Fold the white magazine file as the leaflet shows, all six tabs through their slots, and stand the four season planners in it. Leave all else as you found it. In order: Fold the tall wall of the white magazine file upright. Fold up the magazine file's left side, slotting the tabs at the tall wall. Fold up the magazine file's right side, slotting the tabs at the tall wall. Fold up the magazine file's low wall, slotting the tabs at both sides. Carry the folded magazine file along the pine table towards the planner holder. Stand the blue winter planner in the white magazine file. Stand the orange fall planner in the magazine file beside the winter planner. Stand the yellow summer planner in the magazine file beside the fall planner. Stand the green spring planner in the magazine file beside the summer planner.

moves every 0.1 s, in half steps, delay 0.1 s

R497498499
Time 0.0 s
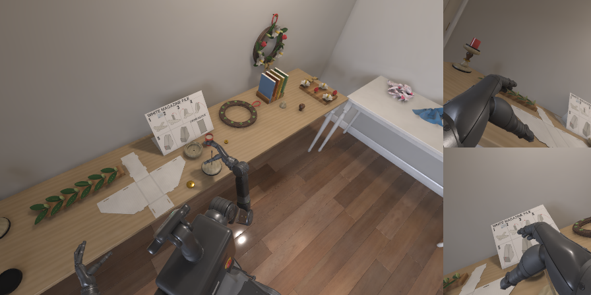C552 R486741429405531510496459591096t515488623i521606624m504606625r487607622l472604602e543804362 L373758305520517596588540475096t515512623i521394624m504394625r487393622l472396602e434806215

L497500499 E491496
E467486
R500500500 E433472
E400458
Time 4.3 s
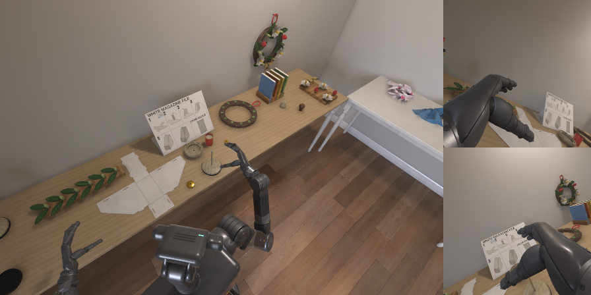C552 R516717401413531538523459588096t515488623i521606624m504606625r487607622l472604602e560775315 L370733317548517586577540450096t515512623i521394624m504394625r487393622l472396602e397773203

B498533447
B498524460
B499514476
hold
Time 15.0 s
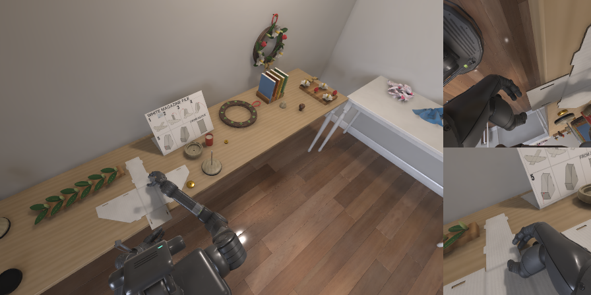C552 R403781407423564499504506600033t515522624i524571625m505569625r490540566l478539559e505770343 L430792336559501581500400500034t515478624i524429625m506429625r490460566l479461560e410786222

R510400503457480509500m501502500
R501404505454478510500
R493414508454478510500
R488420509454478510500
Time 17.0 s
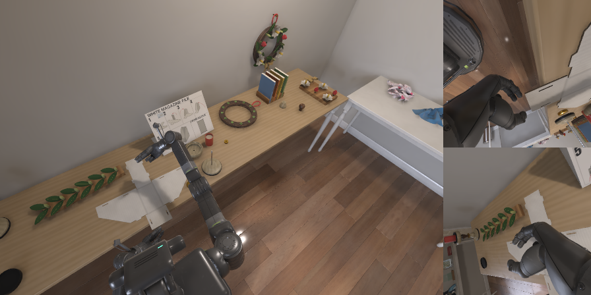C552 R399734409431514429461576553029t515526624i524570625m506570625r490540566l478539559e483729365 L427793337562500578500400500026t515474624i524432625m506433625r490460566l479461560e405785224

Rt501514496i499493498m500493498r500500497l501500498 L496498542t500496500i500504500m500505500e481496547
Rt500502500i500499500m500499500r500501500l501500500 L505498543i500504500m500505500e475492541
Rt500495502m500501501r500500501 L506498529t500496500i500504500m500505500e475492527
Rt499490502 L502498513t499496500i500504500m500505500
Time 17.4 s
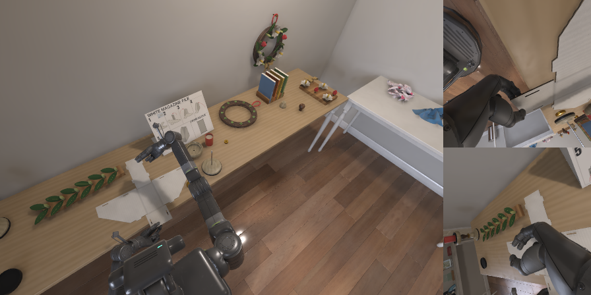C552 R399734409431514429462576553017t516533622i523566624m506566624r490540565l479539558e483729365 L426793345565500576500400500017t516470624i524437625m506439625r490460566l479461560e401784232

Rl500500501 Li500504500m500505500
Rt500498500m500501500 Lt500496500i500504500m500505500
Lt500496500i500504500m500505500
Lt500496500i500504500m500505500
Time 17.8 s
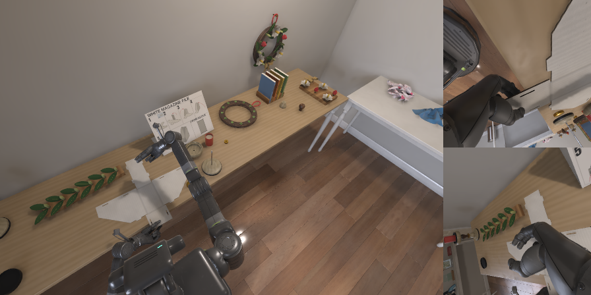C552 R399734409431514429461576553028t515525624i524568625m506569625r490540566l479539560e483730365 L426793346565500576500400500007t515465624i524441625m506445626r490460566l479461560e400784233

Lt500496500i500505500m500504500
Lt500496500i500505500m500501499
L501498498503500502500t500501500i500505500
L502500497508500507500t501494498i499502499m500505498l500500499
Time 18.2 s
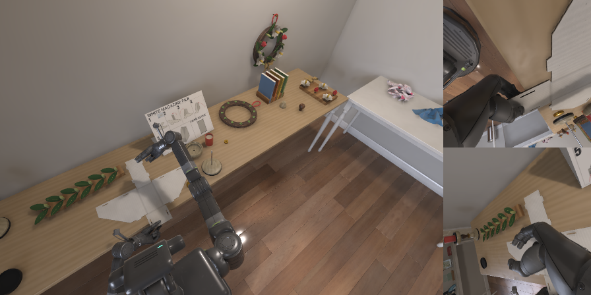C552 R399734409431514429462576553028t515525624i524568625m506569625r490540566l479539560e483729365 L426793346565500576500400500001t515463625i524447626m506447626r490460566l479461560e400784232

L503506495518500513500t502483494i498506497m499510496r500500497l500500498
L507512492528498519500t503472488i497510495m499513494l500500497
L508518486536498526500t503472487i497511495m498513493r500500497l501500497
L507526481541496529500t503471487i497511495m498513493r500500497
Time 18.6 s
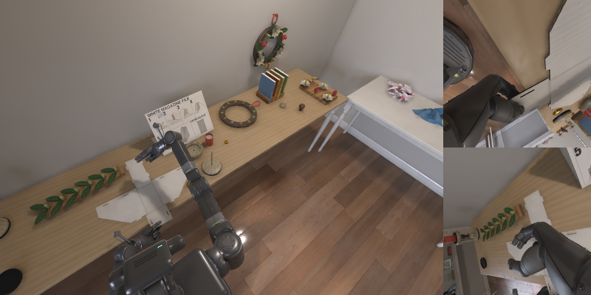C552 R399734409431514429461576553028t515525624i524568625m506569625r490540566l479539560e483729365 L427794346564495577510402486000t516462624i523448625m508450625r490460564l479461558e403785226

R499500497 L500532477544496531500r500500497l501499498
R496506495 L490538473546496532500l501500498
R494510491 L480538471544496531500m497514492r500500497l500500498e459482452
R492514490 L471538471542498528500l500500498e415468470
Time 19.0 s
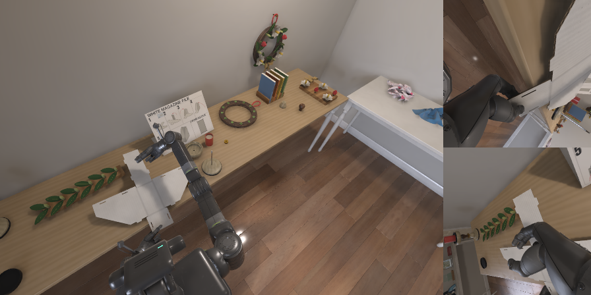C552 R399735409431514429461576553028t515525624i524568625m506569625r490540566l479539560e483730365 L426800341565486575531415457000t515461624i522448625m507449625r490460561l479460555e402784215

R492516490 L466532470534498521500e371448497
R492516490 L458528470523496516500r500499498l500499498e354430522
R492514490 L454522468513494510500e378430524
R494512491 L458512470e423448512
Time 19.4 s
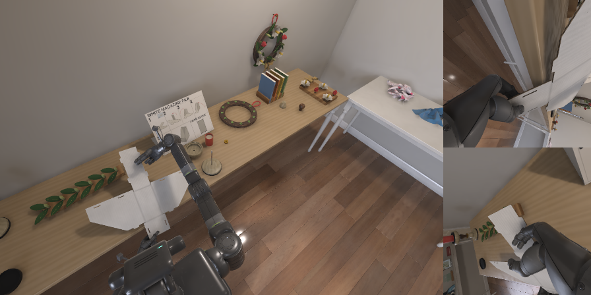C552 R397738407431514429462576553028t515525624i524568625m506569625r490540566l479539560e483733364 L420806336566479572543432441000t515461624i522449624m507449625r490460558l479460553e378772217

R495510492 L469504474t502472487i499509496r500499499l500499499e458468500
R499508495 L480498483e476480497
R499504495 L489498491e487488499
Lr500499499l500499499e493496500
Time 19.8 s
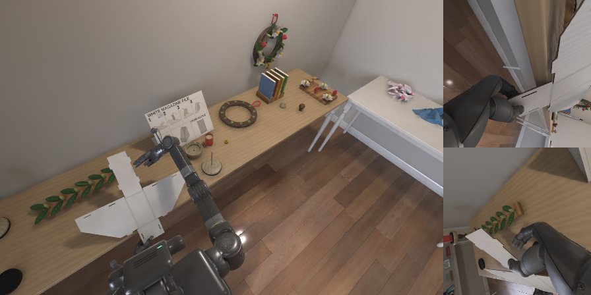C552 R396741406431514429461576553028t515525624i524568625m506569625r490540566l479539560e483734363 L414807331565479573544433441000t515461624i522449624m507449625r490459557l478459552e371767216

hold
hold
R503496499 Lr499499499
hold
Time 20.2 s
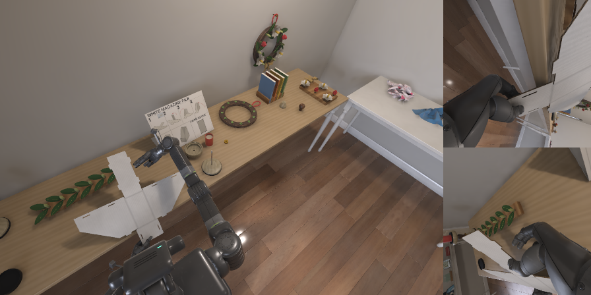C552 R395741406431514429462576553028t515525624i524568625m506569625r490540566l479539560e483735363 L414807331566479573544433441000t515461624i523449624m507449625r490458556l478458551e371767216

hold
R500510484494506506500t500505500i500496500m500495500
R497518470491510511500 Li499508496m498515491
R486518461492508509500t500505500i500496500m500495500
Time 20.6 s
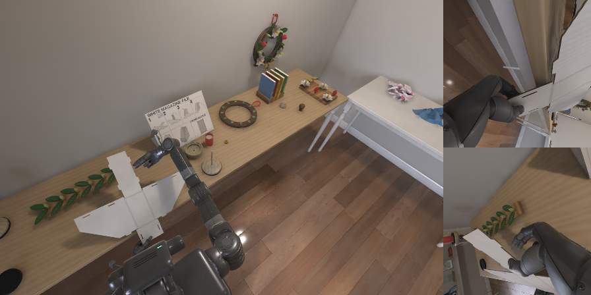C552 R395742404429511431461576552024t515527624i524567625m506567625r490540566l479539560e483737363 L414807331565479573544433441000t515461624i523449624m507449625r490457556l478458551e371767216

R473504463t500504500i500496500m500495500
R470500465t500504500i500496500m500495500 Li498507497
R473500472t500504500i500496500m500495500
R486500485t500504500i500496500m500495500
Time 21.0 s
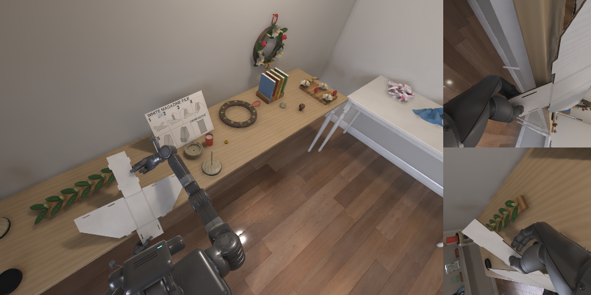C552 R389744397427507432460576551012t515533624i524561625m506560625r490540566l479539560e483746357 L414807331565479573544433441000t514461624i523449624m505449625r490457556l478458551e371767217

Rt500504500i500496500m500495500
R501498498t500504500i500496500m500495500
Rt500504500i500496500m500494500
Rt500505500i500495500m500495500
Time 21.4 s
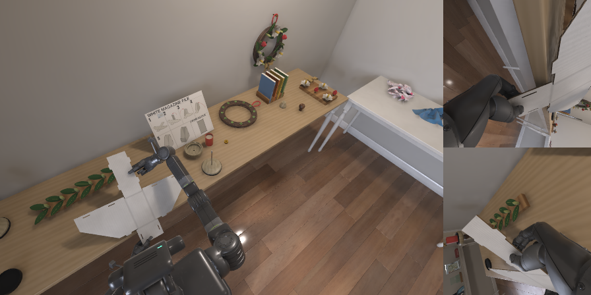C552 R389744396427507432460576551003t515537625i524556625m506554626r490540566l479539560e482746357 L414807331565479573544433441000t514461624i523449624m505449625r490457556l478458551e371767217

Rt500503500i500495500m500499499
Rt500500499i500495500m500500499
Rt501511496i499497498m499493496r500500499l500500499
Rt502522491i498493496m499488494r500500497l500500497
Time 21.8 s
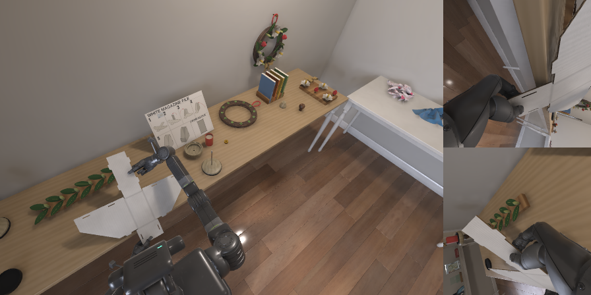C552 R389744396427507432460576551000t515537625i524552626m506553625r490540566l479539559e482746357 L414807331565479573544433441000t514461624i523449624m505449625r490457556l478458551e371767217

Rt503530486i497490494m498485492l501500497
Rt503528487i497489495m498486493r500500497
Rr500500497l501501497
hold
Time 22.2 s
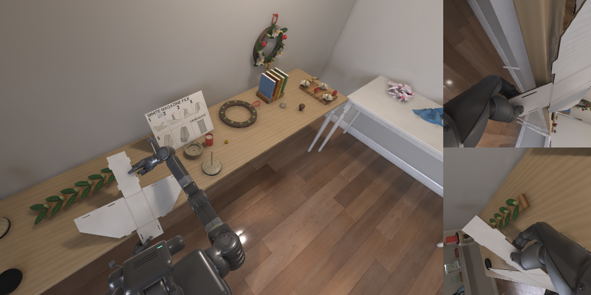C552 R389744396427507432460576551000t516540624i523552624m509552625r490540563l479539557e482746357 L414807331565479573544433441000t514461624i523449624m505449625r490457556l478458551e371767217

R500498500503502502500r500500497 L501496498498500499500
R499498502510502506500m496486492r500500497l500500498 L502494497496500495500
R496500502515500509500 L505492496491500492500i499506498m499516491
R492504505519500511500r500501497l500500498 L508488498487500490500
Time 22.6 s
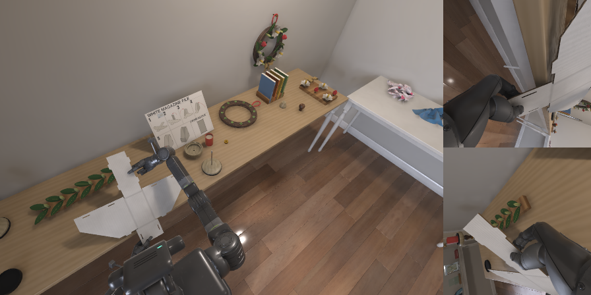C552 R388744396426508433459573555000t516540624i523552625m508551625r490540559l479540554e482747357 L414806331565479573543431442000t514461624i523449624m505449625r490457556l478458551e371767216

R490506505519500511500 L511482497485498486500e589548446
R487512506523500512500 L510476495481498481500e623560443
R486518503528500515500m499487493r500501499l500501499 L502476492473496479500e616550458
R486526501532500517500 L500474493468496476500
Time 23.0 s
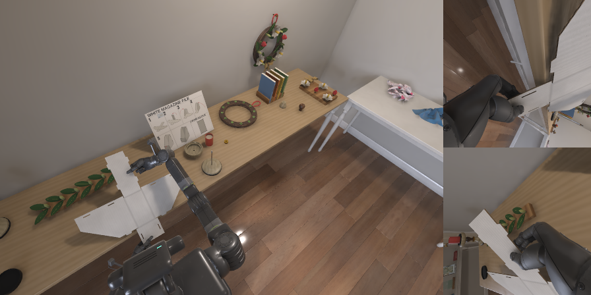C552 R385747398425513435452557567000t516540624i523554625m506550625r490541557l479540552e482749355 L416803330562483576533418454000t514461624i524449625m507449625r490457556l478458551e392777205

R484532500534500518500 L498472496467494473500
R485538493533500520500i497487494m499488493r499501499l500501499 L497468501467494473500
R489542487531498519500 L498466503467494473500m498517490
R495542481529498518500 L497468505467494473500
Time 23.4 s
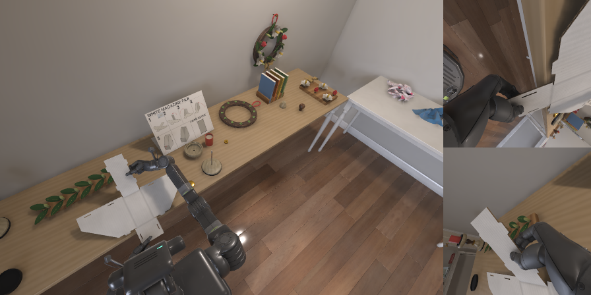C552 R382754398423517438446534577000t517540624i523554625m508551625r490542556l478542551e482755350 L416798329557491582518404477000t514461624i523449625m507449625r490457556l478458551e399780205

R502540478529498518500e517540473 L499472506471496475500
R508538472527498517500t500526488r500501500e527540474 L499476506474498477500
R513534471526498516500e534538478 L499478506479498480500
R516526470521498515500e536534482 L500484504485498486500
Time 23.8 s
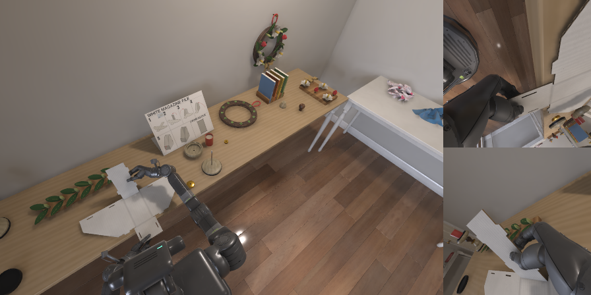C552 R383761393422521441442512581000t517540624i523553625m509551625r490543556l478542551e487763345 L415794329554498584503400496000t514461624i523449625m506449625r490457556l478458551e397781211

R518520471518498513500e539530486 L501488503491498492500
R516512474511498509500i498489495m496486492e534520490 L501492503496500495500
R514508480e526512495
R507508488502500501500e515508498
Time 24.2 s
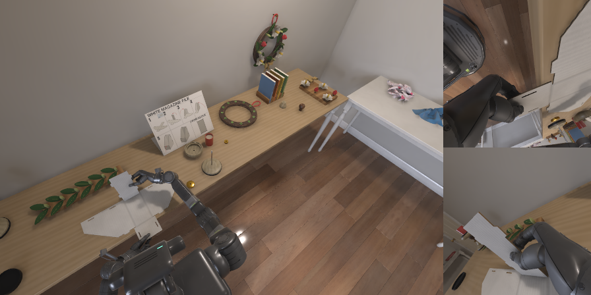C552 R386764388421520442441500581000t517540624i522553624m508552625r490543556l478542551e493767343 L415793329554500584499400501000t514461624i523449625m506449625r490457556l478458551e396781212

hold
hold
hold
R501510498t500526488i499490496m497484491 L500500500t502484494i499503499m500510495
Re506498506 L500500496t500498500i500501500m500501500
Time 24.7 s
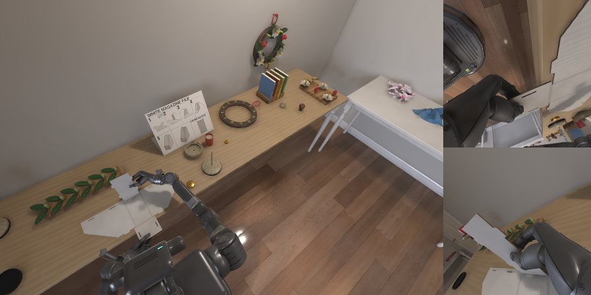C552 R386764388421520443441499581000t517540624i523553624m507552625r490543556l478542551e494768343 L415793329554500584499400501000t514461624i523449625m506449625r490457556l478458551e396781212

R500512500 L499500483t500501500i500499500m500499500
L498498468t499501500i500498500m498498500
L499498451t499501499m499498499
L495498439499500502500t500502500i500497500m499498500
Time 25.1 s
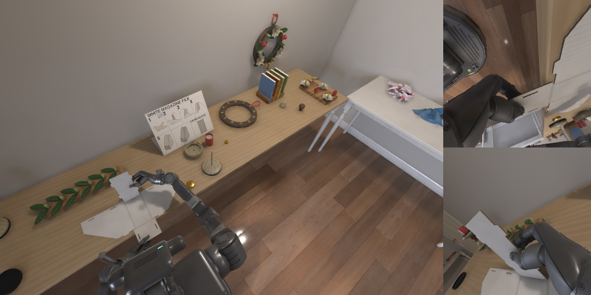C552 R386764388421520443441499581000t517540624i524553625m506551625r490543556l478542551e495768343 L415793325554500584499400501002t514464625i524447625m506447626r490457556l478458551e396780209

Rt498526488m498486492 L471496443499500521500t500507499i500492500m500490499r500502502l500501501
L447492456500502539500i500491500r500502506l501502505
L433490464497504552500t501504500m501492500r500501505l501503505
L432490466496504556500r500500503l500501504
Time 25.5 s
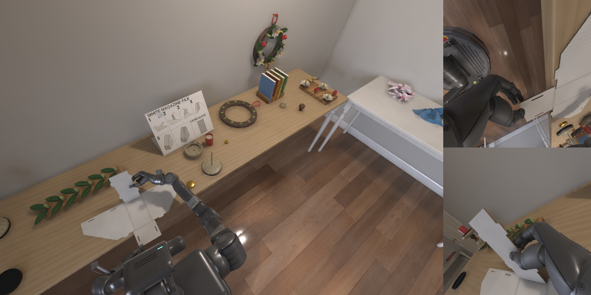C552 R386764388421520443441499581000t518540624i524554625m508551625r490543556l478542551e495768343 L406792313553513584522402502017t514470624i524438625m506437625r490459560l478460555e390774196

L432490466496506561500r500500502l500500502
R501506498 L431488468496506565500r500500502l500500502
Rt496526488 L432484473496506565500e467468480
L432478480497504566500r500500502l501500502
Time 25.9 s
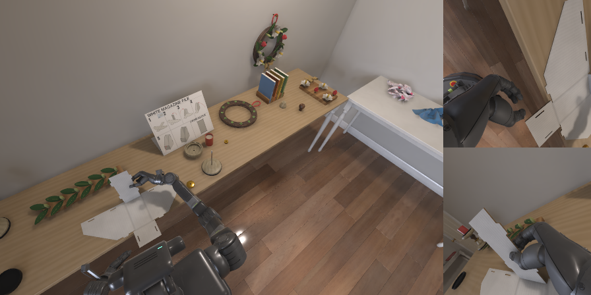C552 R386764388421520443441499581000t518540624i524554625m508551625r490543556l478542551e495768343 L393791307547535581557418502018t515470625i524437625m506437625r490459562l478460557e385769192

R502506501497498501500 L432472489500502566500r500500502
R505506503496498502500e505498503 L434466497501502564500r500500502
R509506505492500505500e506502501 L437460508503500560500r500500502l500500501
R513506510490500508500e503506495 L441458516507496558500
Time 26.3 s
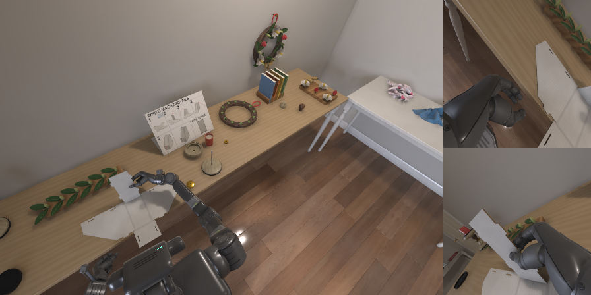C552 R387764388421517442441500581000t517540624i524553625m508551625r490543556l478542551e496767344 L377785306526553581590456500018t515470625i524437625m506437625r490459565l479460559e380764190

R518506513487500513500e497508489 L444458522509494555500l500501501
R520508514488500516500 L447462529509492550500
R520508514488500516500 L453476539508490545500
R519508511486500515500 L463494550507488539500e522540553
